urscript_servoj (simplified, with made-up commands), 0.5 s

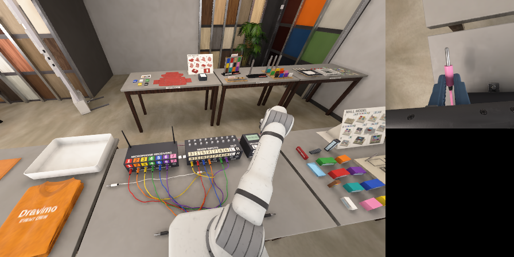R joints 40 66 56 -3 43 54, 648 -502 931, 18 -19 -96, -98 2 -19, 13. Torso joints 606. Base. Camera 5 139 1643, 73 -10 -68, -13 -99 0
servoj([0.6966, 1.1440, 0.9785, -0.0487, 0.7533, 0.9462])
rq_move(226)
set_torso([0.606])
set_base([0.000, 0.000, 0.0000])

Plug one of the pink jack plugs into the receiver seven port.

servoj([0.6002, 0.8866, 1.1636, -0.3024, 0.8041, 1.0864])
rq_move(255)
set_base([0.000, 0.000, -0.0007])
